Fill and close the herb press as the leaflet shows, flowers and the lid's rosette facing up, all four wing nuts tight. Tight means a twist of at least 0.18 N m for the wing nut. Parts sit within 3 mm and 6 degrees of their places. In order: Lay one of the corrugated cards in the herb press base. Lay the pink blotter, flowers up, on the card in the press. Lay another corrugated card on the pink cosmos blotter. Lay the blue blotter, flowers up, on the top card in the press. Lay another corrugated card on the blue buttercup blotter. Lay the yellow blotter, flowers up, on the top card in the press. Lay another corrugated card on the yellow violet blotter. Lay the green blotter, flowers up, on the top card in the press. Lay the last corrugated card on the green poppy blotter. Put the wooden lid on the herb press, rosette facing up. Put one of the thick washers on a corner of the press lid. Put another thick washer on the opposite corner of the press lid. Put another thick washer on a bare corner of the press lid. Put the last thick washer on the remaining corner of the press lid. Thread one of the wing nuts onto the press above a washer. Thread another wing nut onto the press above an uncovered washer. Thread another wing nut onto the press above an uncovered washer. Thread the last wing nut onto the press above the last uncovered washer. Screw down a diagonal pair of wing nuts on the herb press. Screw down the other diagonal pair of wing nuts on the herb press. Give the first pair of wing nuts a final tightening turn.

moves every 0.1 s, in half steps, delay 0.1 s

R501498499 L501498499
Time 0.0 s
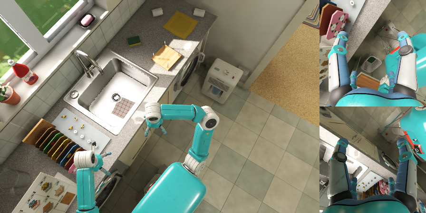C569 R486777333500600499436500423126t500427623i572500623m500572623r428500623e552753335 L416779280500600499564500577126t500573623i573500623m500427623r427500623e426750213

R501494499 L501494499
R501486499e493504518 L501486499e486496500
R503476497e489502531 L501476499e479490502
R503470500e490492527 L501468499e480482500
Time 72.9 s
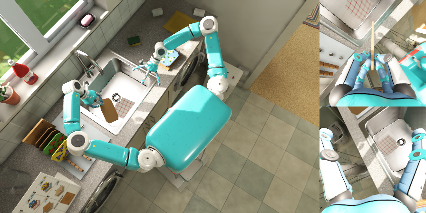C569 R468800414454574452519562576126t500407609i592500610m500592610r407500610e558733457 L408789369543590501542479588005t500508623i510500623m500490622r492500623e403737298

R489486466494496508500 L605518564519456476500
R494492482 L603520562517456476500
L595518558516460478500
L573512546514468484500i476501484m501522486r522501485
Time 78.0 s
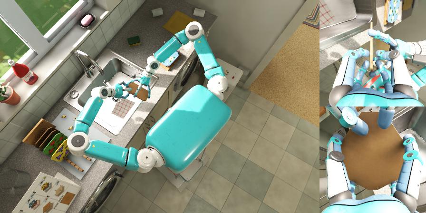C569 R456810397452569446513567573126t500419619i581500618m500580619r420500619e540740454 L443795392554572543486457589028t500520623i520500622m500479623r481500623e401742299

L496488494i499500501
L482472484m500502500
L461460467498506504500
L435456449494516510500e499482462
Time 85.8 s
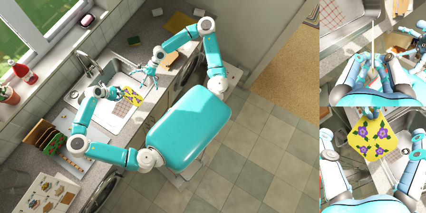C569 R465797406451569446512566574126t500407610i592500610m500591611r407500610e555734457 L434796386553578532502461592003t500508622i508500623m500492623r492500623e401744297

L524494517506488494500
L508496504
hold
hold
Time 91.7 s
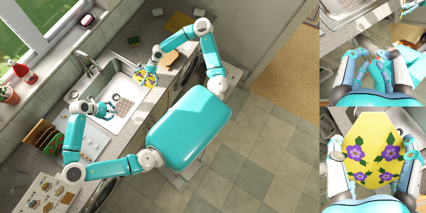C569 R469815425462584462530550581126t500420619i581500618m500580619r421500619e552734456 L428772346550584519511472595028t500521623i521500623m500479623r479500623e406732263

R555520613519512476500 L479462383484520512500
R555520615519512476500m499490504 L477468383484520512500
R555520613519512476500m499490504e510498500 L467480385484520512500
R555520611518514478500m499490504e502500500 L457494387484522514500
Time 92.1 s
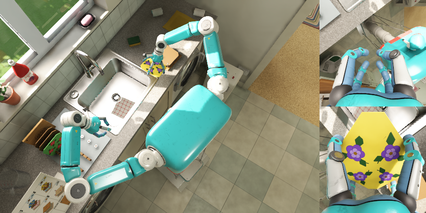C569 R482820450475594477545533583126t500420619i581500618m500580619r421500620e558734457 L423764320545589502527484595028t500521623i521500623m500479623r479500623e412730249

R553520613518514478500m499490504e498506502 L446510391484522512500
R553520611519512476500m499490504e492514504 L440522403484520512500
R544518591514508480500m499490504e488516504 L444528423486516510500
R534518571512508486500t499508503m499490505e492522506 L451530439488514508500e516498480
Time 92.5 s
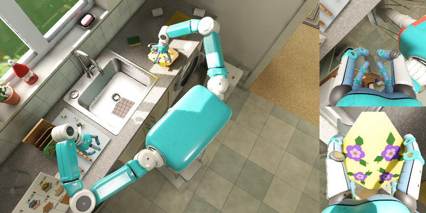C569 R494825475490599491557513581126t500420619i581500618m500580618r421500620e558735457 L412766297536592486542497591028t500521623i521500623m500479623r479500623e418733238

R531518563510508488500m499490505r515499505e496528508 L455532447490512508500e516492484
R523524547508506490500m499490505e492530508 L447536441490514510500e514498486
R513534526506502494500t499507503m499489504e488528506 L440544429488516510500e514508482
R506530510t499507503m499489504r514500505 L430550420486518512500
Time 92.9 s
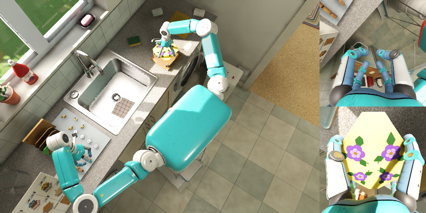C569 R501830489499600499562502579126t500421619i581500618m500581619r421500619e557740459 L401773284528593475551507586028t500521623i521500623m500479623r479500623e421733234

R502514504t499507503m499490504 L428552418484518512500
R502500500m499490504 L430552416484518512500
Rm499490504 L428552416486520512500
Rm499490504 L428550418486520512500
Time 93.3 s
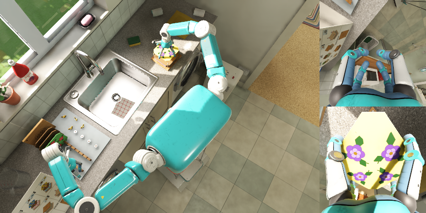C569 R501834491500600500561500579126t500421619i581500618m500580618r421500619e555743459 L385784266517591462561520577028t500521623i521500623m500479623r479500623e423736231

Ri488500505m499490504 L432546422486518512500
Rm499490504 L445538435488514510500
Rm499490504 L461528453492512508500
Rm499490504 L477516473
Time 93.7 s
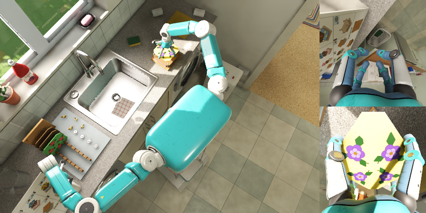C569 R501834491500600500561500579126t500421619i581500618m500580618r421500619e556743459 L370795250505588452568532566028t500521623i521500623m500479623r479500623e423738229

Rm499490504 L492504488498502502500
Rt499508503m499490504
Rt499508503m499490504
Rt499508503m499490504
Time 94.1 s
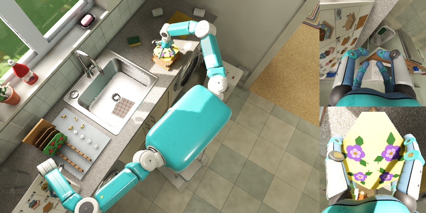C569 R502834491500600500561500579126t500421619i581500618m500580618r421500619e556743459 L367797246502587450569535563028t500521623i521500623m500479623r479500623e423739229

Rm499490505r515500506
R500502500m499490505
R502516498500502498500m499490505
R502534496500504498500m499490504
R502546498m499490504
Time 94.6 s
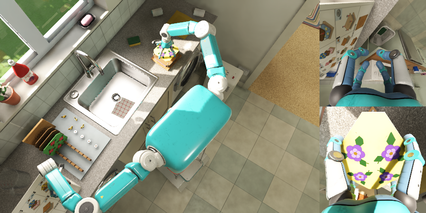C569 R502836491501600500562499578126t500421619i581500618m500581618r421500619e555744459 L367797246502587450569535563028t500521623i521500623m500479623r479500623e423739229

R502546500m499490504
R502536500m499490504
R500522498m499490504
R500508498m499490504
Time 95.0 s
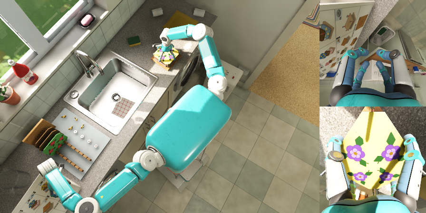C569 R502846491501600500563499578126t500421619i581500618m500580618r421500619e553750460 L367797246502587450569535563028t500521623i521500623m500479623r479500623e423739229

Rm499490504
Ri489500505m499490504
Rm499491504
Rt500505503i492500504m499493503r510500504
R502494500t500501501i498500501m500498501r503500501
Rt500499499i501500499m500501499r499500499
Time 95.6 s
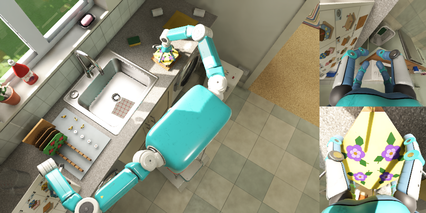C569 R502847490501600500563499578126t500420619i582500618m500581618r421500619e552751460 L367797246502587450569535563028t500521623i521500623m500479623r479500623e423739229

R502494500t500498498i502500498m500502498r498500498
R500490498t500497498i503500498m500503498r497500498
R500476498t500495497i504500497m500505497r495500497
R502458498t500490493i509500494m500510494r488500493e508474498
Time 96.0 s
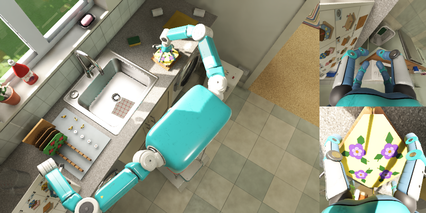C569 R502846490501600500563499578126t500417617i584500616m500583616r418500617e553751460 L367797246502587450569535563028t500521623i521500623m500479623r479500623e423739229

R504434498498500502500t500491493e514458496
R504420498i506500496r493500495
R504430498m500503498
R502452500
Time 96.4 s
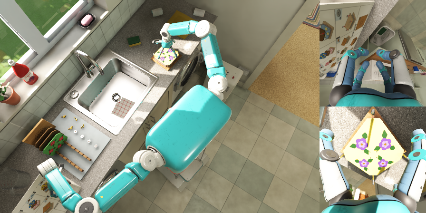C569 R502832490500600499563500578126t500408610i592500611m500592611r408500611e556743459 L367797246502587450569535563028t500521623i521500623m500479623r479500623e423739229

R502476500m500501499r499500499
hold
hold
hold
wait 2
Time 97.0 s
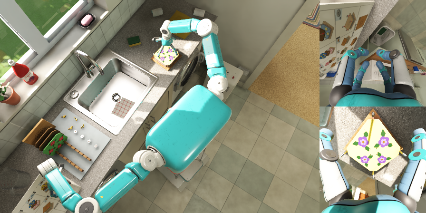C569 R502828491500600499563500578126t500408609i592500610m500593610r407500610e558740459 L367797246502587450569535563028t500521623i521500623m500479623r479500623e423739229

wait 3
B500500496
B498500487
B496500473
R506494498 L502496500 B494500460
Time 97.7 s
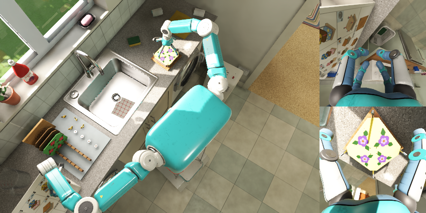C569 R504828491500600499564500577126t500408609i592500610m500593610r407500610e560740458 L366797248501587450570535562028t500521623i521500623m500479623r479500623e422739230

B493499450
R502498500 L500498502 B491497441
B490496431
R502498500 L500498502500502500500 B490495423
